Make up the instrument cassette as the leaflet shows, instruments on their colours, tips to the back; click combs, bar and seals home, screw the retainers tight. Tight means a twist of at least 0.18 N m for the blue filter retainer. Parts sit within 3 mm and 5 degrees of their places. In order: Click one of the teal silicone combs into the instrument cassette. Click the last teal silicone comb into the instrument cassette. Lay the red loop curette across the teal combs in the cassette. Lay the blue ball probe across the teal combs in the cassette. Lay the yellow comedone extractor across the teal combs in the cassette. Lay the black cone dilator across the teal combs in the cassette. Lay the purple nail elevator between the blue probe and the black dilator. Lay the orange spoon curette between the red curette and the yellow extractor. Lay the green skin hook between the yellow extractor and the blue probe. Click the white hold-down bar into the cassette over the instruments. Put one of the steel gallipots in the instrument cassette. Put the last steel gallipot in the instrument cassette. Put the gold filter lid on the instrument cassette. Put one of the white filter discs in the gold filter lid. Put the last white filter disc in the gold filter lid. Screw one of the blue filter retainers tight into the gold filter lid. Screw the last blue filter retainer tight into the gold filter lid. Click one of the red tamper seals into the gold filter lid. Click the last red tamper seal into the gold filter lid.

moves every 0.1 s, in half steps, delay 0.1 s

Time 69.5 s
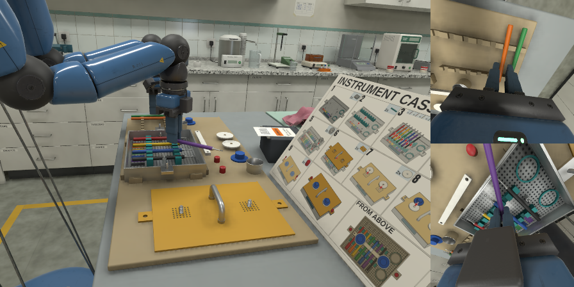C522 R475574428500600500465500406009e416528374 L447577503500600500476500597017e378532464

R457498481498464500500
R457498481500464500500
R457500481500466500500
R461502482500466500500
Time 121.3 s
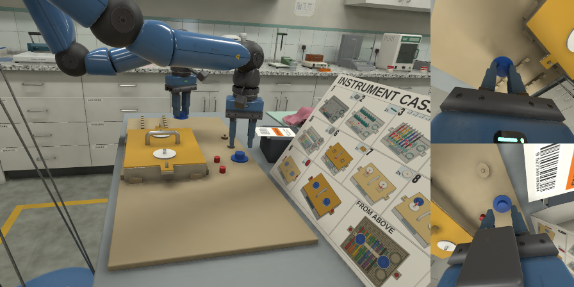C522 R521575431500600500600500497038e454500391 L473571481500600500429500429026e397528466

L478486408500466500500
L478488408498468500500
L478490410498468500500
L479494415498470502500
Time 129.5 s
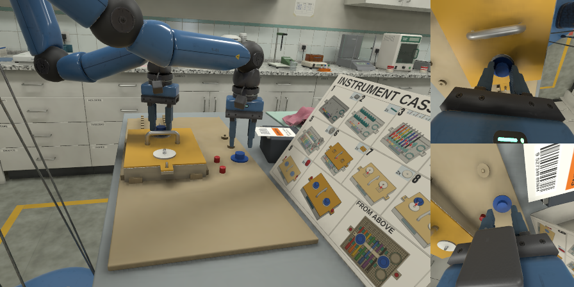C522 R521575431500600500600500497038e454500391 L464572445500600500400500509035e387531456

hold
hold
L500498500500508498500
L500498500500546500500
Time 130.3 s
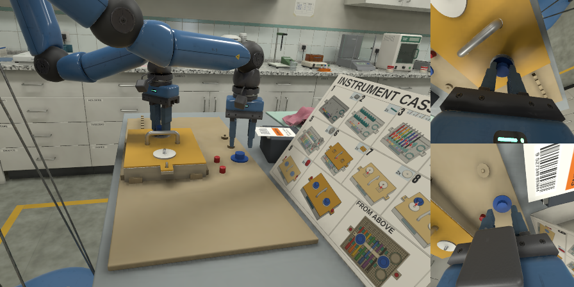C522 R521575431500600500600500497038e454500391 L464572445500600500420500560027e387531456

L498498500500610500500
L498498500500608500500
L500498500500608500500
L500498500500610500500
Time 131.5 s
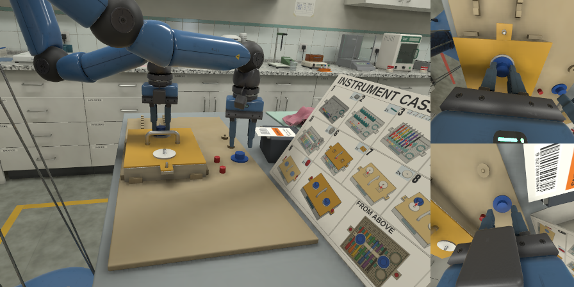C522 R521575431500600500600500497038e454500391 L464572445500600500600500500027e387531456

L500498498502610500500
L500498498502610500500
L498498500500610500500
L498498500500610500500
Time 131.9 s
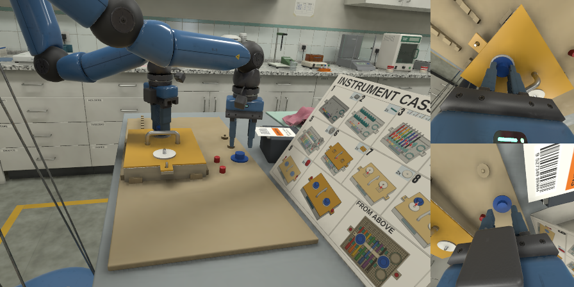C522 R521575431500600500600500497038e454500391 L464572444500600500567500426027e387531456

L500498500500602500510
L500498500500564500508
hold
hold
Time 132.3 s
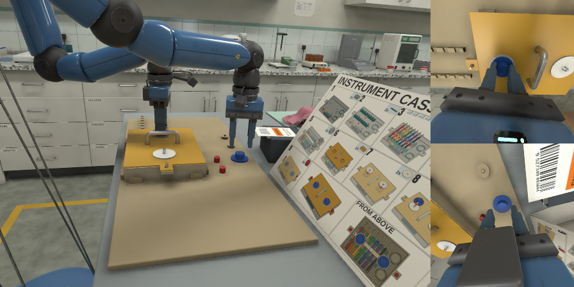C522 R521575431500600500600500497038e454500391 L464572444500600500504500400027e387531456

hold
hold
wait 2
L498500500500454500500
L498500500500408500500
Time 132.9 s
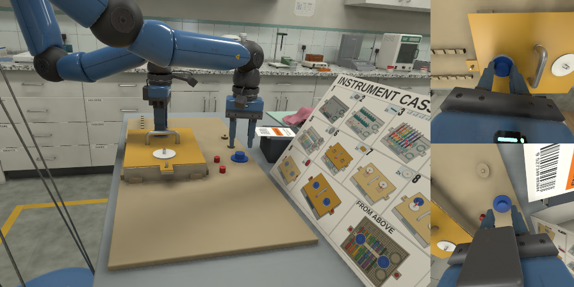C522 R521575431500600500600500497038e454500391 L464572444500600500504500400035e387531456

L500500500500392500500
L500500500500392500500
L500498500500390500500
L500498500500390500500
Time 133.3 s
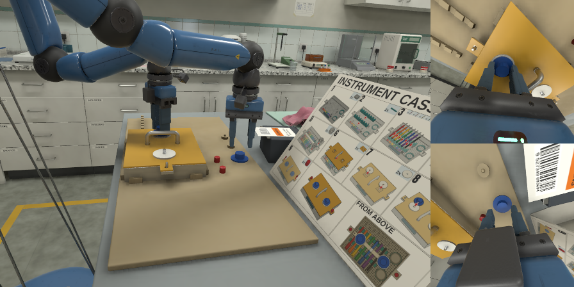C522 R521575431500600500600500497038e454500391 L464572444500600500571500430035e387531456

L500500500500390500500
L500500500500390500500
L498498500500390500500
L498498500500392500500
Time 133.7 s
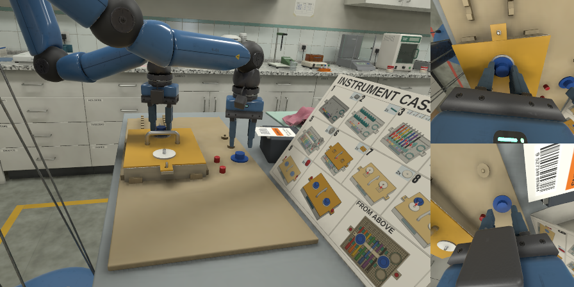C522 R521575431500600500600500497038e454500391 L464572444500600500600500506035e387531456

L500500500500392500500
L500500500500390500500
L500500500498390500500
L500500500498392500500
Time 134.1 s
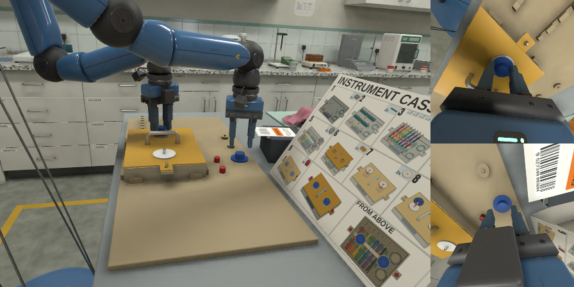C522 R521575431500600500600500497038e454500391 L464572444500600501563499578035e387531456

L500498500500390500500
L500498500500390500500
L500498498500390500500
L498500500500390500500
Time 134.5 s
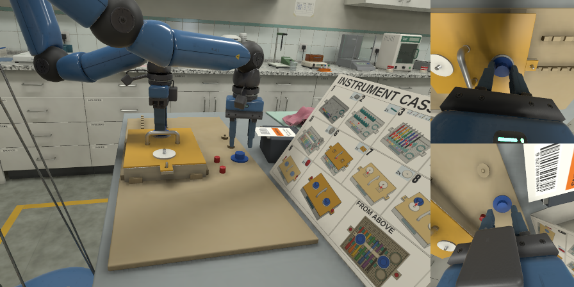C522 R521575431500600500600500497038e454500391 L464572445500600500485500599035e387531456

L500500500500392500500
L500500500500392500500
L500498500500390500500
L500498500500398500500
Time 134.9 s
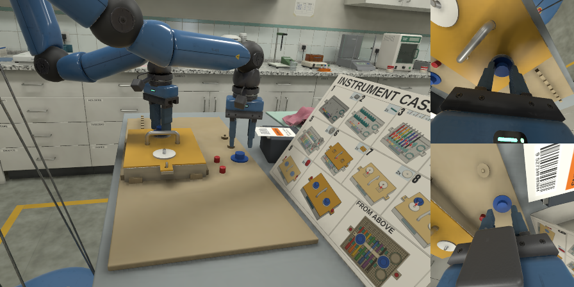C522 R521575431500600500600500497038e454500391 L464572444500600500417500555035e387531456

L500498500500436498500
hold
hold
L498500500500500500466
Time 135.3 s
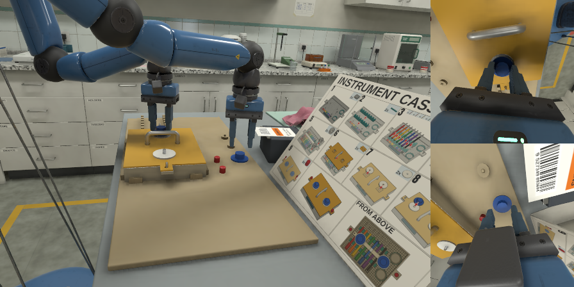C522 R521575431500600500600500497038e454500391 L464572444500600501400500509035e387531456

hold
L500500500
hold
hold
hold
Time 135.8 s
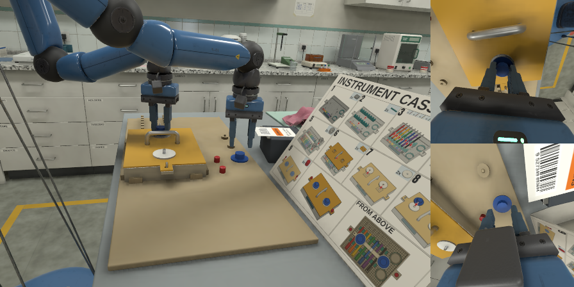C522 R521575431500600500600500497038e454500391 L464572444500600500400500509027e387531456

L500500500500508500500
L500500500500546500500
L500500500500588500500
L500500500500606500500
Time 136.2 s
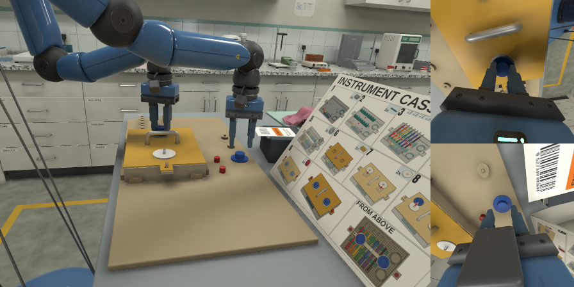C522 R521575431500600500600500497038e454500391 L464572444500600500403500524027e387531456

L500500500500608502500
L500500500500610502500
L500500500500610500500
L500500500500610500500
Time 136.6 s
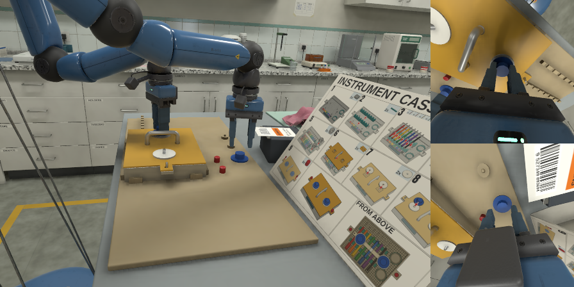C522 R521575431500600500600500497038e454500391 L464572444500600500451500587027e387531456

L500500500500610500500
L500500500502610500500
L500500500502608500500
L500500500500608500500
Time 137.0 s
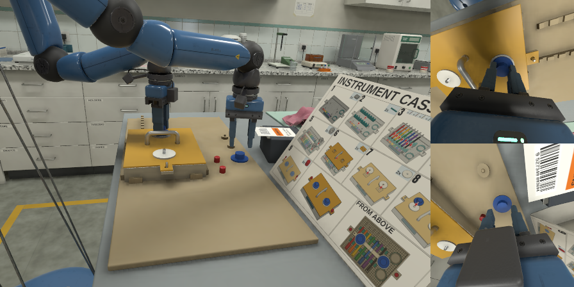C522 R521575431500600500600500497038e454500391 L464572444500600500532500595027e387531456

L500500500500610500500
L500500500500610500500
L500500500500610498500
L500500500500610498500
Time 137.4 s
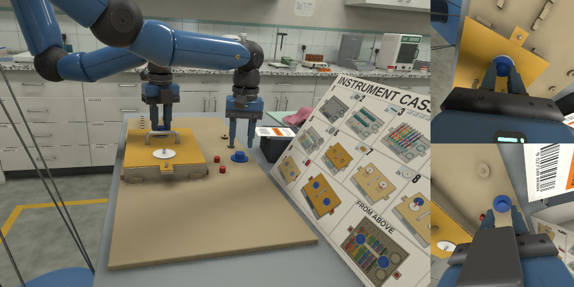C522 R521575431500600500600500497038e454500391 L464572444500600500592500540027e387531456

L500500500500610498500
L500500500500610498500
L500500500500610498500
L500500500500610498500
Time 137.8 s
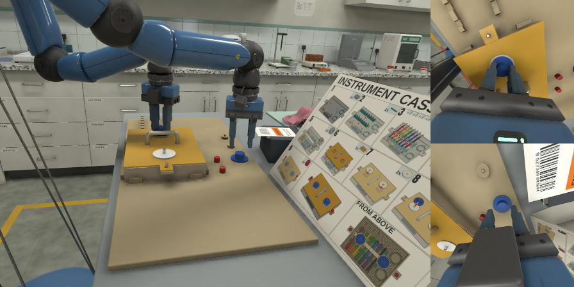C522 R521575431500600500600500497038e454500391 L464572444500600500591500459027e387531456

L500500500500608498500
L500500500500608500500
L500500500500602500510
L500500500500564500508
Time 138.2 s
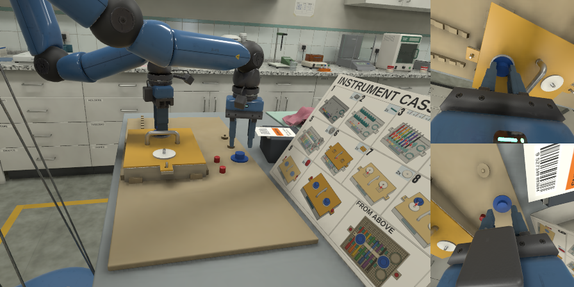C522 R521575431500600500600500497038e454500391 L464572444500600500531500405027e387531456

L500500500500522500500
hold
hold
hold
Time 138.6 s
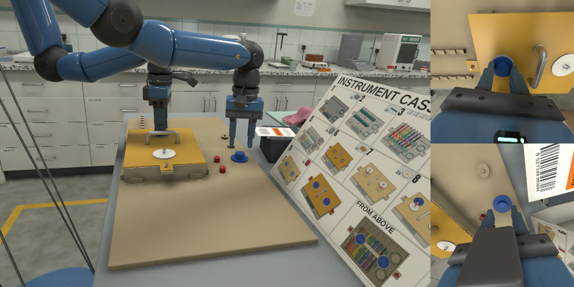C522 R521575431500600500600500497038e454500391 L464572444500600500503500400035e387531456

hold
hold
L498498500500454500500
L498498500500408500500
L500500500500392500500
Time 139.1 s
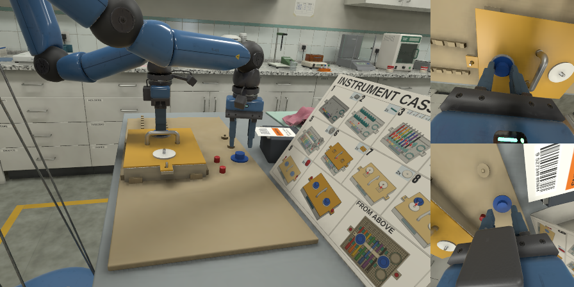C522 R521575431500600500600500497038e454500391 L464572444500600500527500404035e387531456

L500500500500392500500
L500500500500390500500
L500500500500390500500
L500498500500390500500
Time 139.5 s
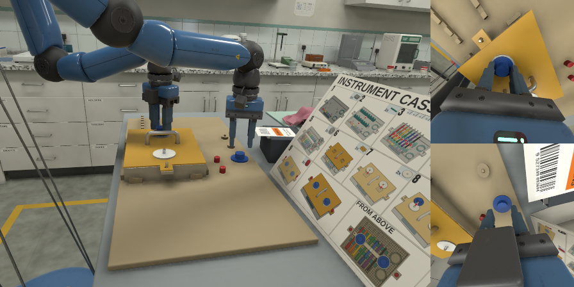C522 R521575431500600500600500497038e454500391 L464572445500600500589500455035e387531456

L500498500500390498500
L500500500500390500500
L498500498500390500500
L500498500500392500500
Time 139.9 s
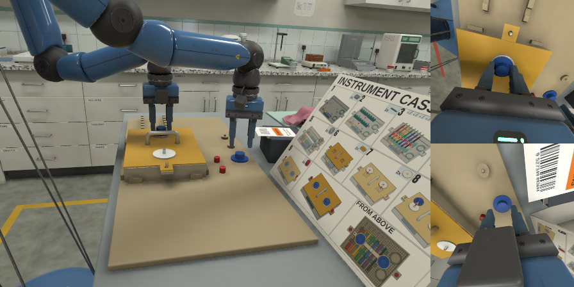C522 R521575431500600500600500497038e454500391 L464572445500600500593500536035e387531456

L500500500500392500500
L500500500500390500500
L498500500500390500500
L498498500500392500500
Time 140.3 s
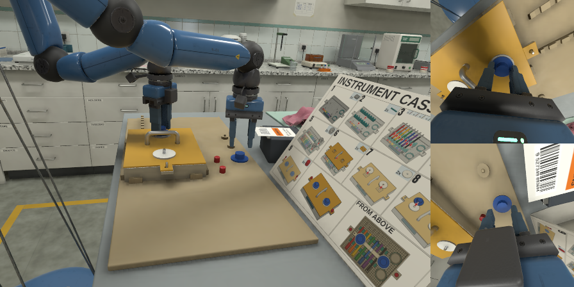C522 R521575431500600500600500497038e454500391 L464572444500600500536500593035e387531456

L500498500500390500500
L500498500500390500500
L500500500500390500500
L500500500500390498500
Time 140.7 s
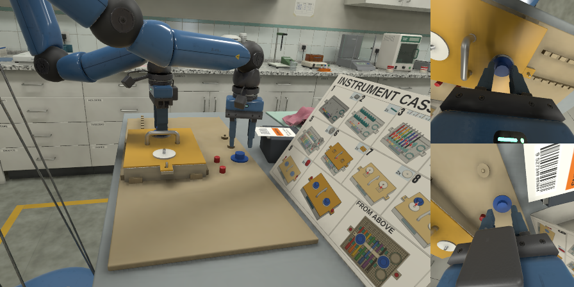C522 R521575431500600500600500497038e454500391 L464572444500600500455499589035e387531456

L500500500500392498500
L498500500498392500500
L500498500498398500500
L500498500500436500500
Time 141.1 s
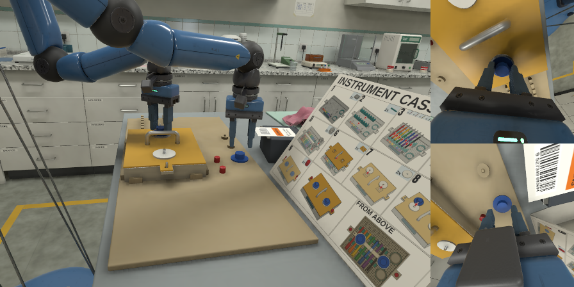C522 R521575431500600500600500497038e454500391 L464572445500600500404500528035e387531456

L500500500500478500500
hold
L498500500500500500465
hold
hold
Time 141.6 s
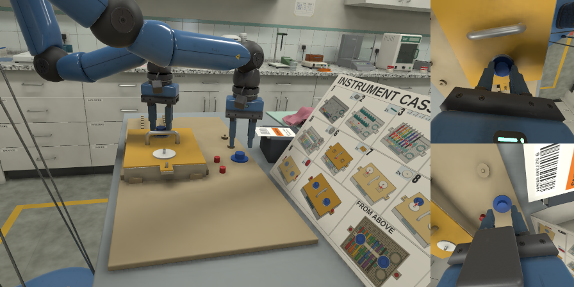C522 R521575431500600500600500497038e454500391 L464572445500600500400500509035e387531456

hold
hold
hold
L500500500500508500500
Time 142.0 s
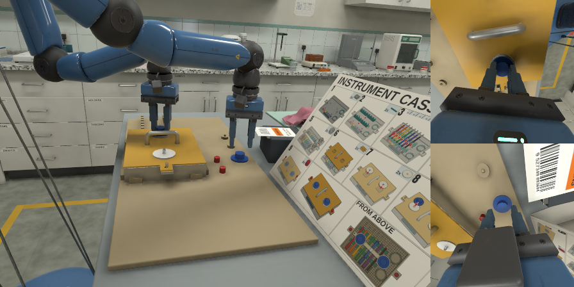C522 R521575431500600500600500497038e454500391 L464572445500600500400500509027e387531456

L500500498500546500500
L500500500500588500500
L500500500500606500500
L500500500500610500500
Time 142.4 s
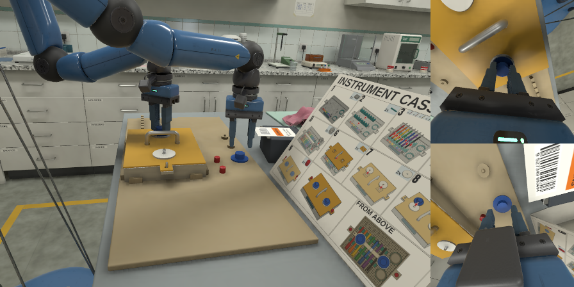C522 R521575431500600500600500497038e454500391 L464572444500600500414500551027e387531456

L500500500500610500500
L500500500500608500500
L500500500500610500500
L500500500500610500500
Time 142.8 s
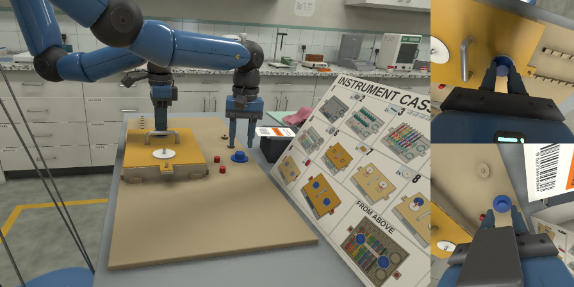C522 R521575431500600500600500497038e454500391 L464572444500600500480500598027e387531456

L500500500500610500500
L500500500500610500500
L500500500500608500500
L500500500500610500500
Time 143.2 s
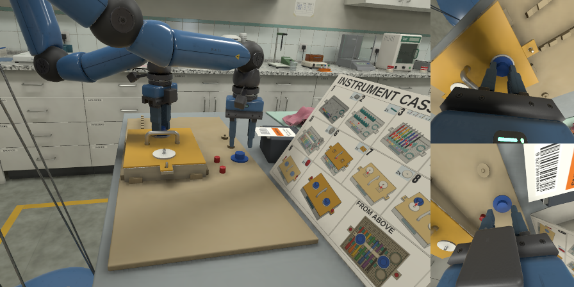C522 R521575431500600500600500497038e454500391 L464572444500600500560500580027e387531456

L500500500500610500500
L500500500500610500500
L500500500500610500500
L500500500500610500500
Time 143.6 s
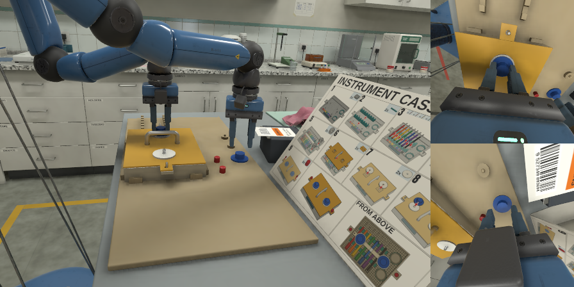C522 R521575431500600500600500497038e454500391 L464572444500600500600500510027e387531456

L500500500500608500500
L500500500500608500500
L500500500500610500500
L500500500500610500500
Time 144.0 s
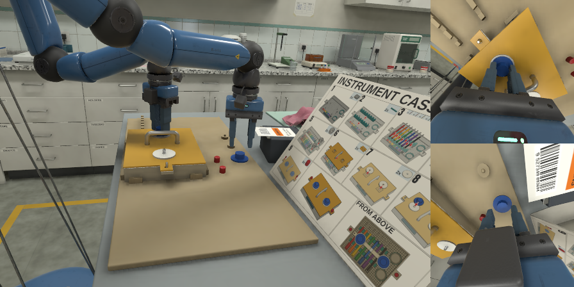C522 R521575431500600500600500497038e454500391 L464572444500600500575500433027e387531456

L500500500500612500500
L498500500500606500500
L500500500500566500500
L500498500500526500500
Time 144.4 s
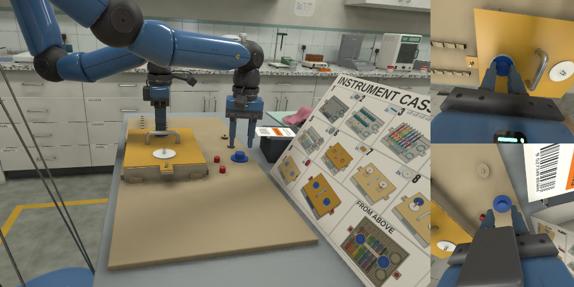C522 R521575431500600500600500497038e454500391 L464572445500600500509500400027e387531456

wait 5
L500498498
hold
hold
L500498498500502500510
L500498498500502500509
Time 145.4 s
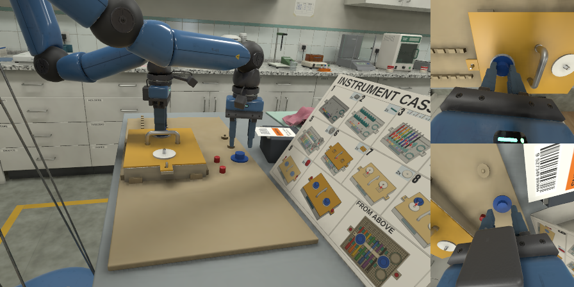C522 R521575431500600500600500497038e454500391 L464572444500600500504500400027e387531456

hold
L500498500
hold
hold
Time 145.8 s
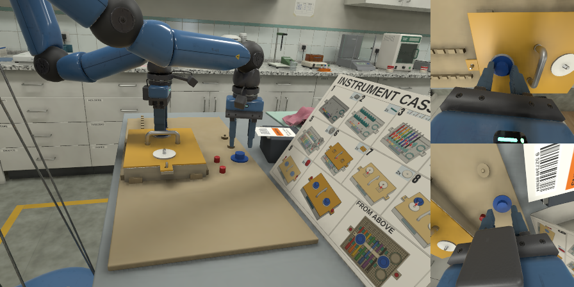C522 R521575431500600500600500497038e454500391 L464572444500600500503500400036e387531456

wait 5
L498500500
hold
hold
L500500500
L500498500
L500486500
L500476504
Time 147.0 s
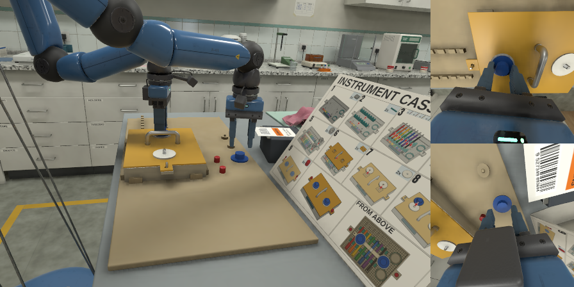C522 R521575431500600500600500497038e454500391 L464572444500600500503500400036e387531456

L494478526500492500500
L489484551500482500500
L483496573500474500500
L481504587500468500500
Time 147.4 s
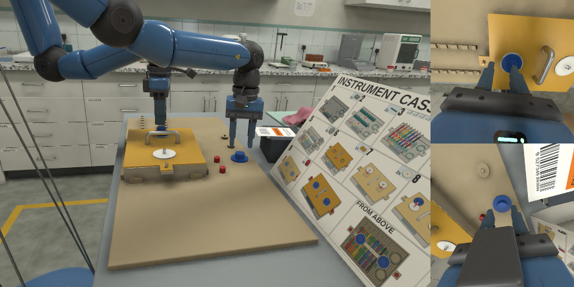C522 R521575431500600500600500497038e454500391 L463567452500600500513500401036e387531457

L480506593500466500500
L480506595500466500500
L480506597502466500500
L480506597502466500500
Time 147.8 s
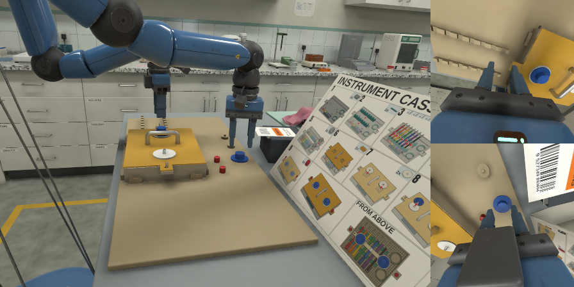C522 R521575431500600500600500497038e454500391 L458569473500600499538499407036e382532461

L480508595502466500500
L480510595502466500500
L480512593502466500500
L482512589500468500500
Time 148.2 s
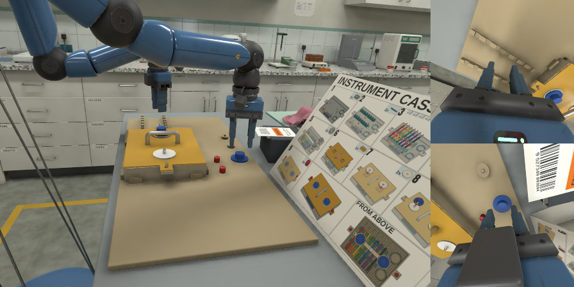C522 R521575431500600500600500497038e454500391 L454571494500600500560500420036e382532464

L485512573500474500500
L488512557502480500500
L492508538502486500500
L495504522502492500500
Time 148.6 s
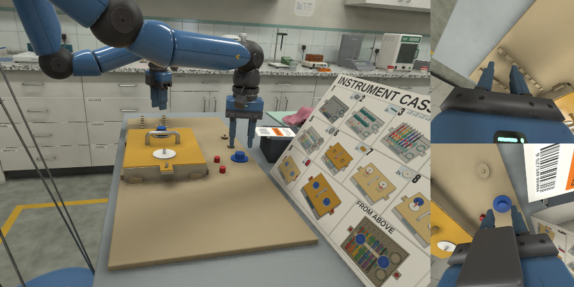C522 R521575431500600500600500497038e454500391 L451574509500600500574499433036e384531468

L497502510
L500500502
hold
hold
R500500500 L500500500
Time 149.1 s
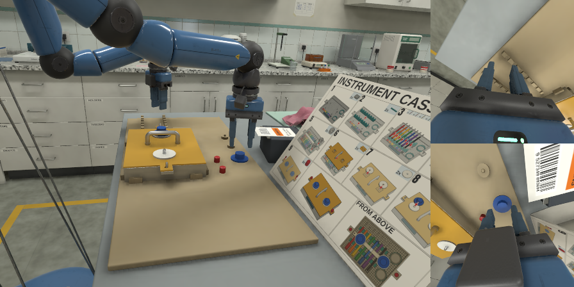C522 R521575431500600500600500497038e454500391 L450574511500600500575500434036e384531469

R500508500e502506500 L500508500e502508500
R500518500e502516500 L500518500e502518500
R500522500e500522500 L500520500e502522500
R500512500e500516498 L500512500e502516500
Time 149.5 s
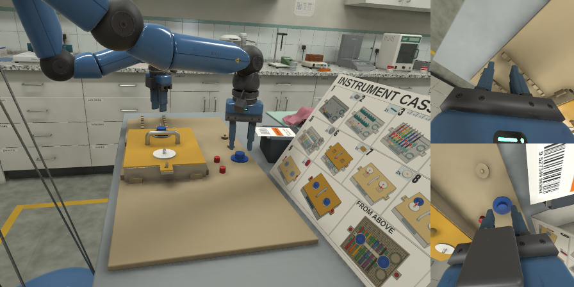C522 R521578431500600500600500497038e455501391 L450577511500600500575500434036e384533469

hold
hold
R498502500
R498508500
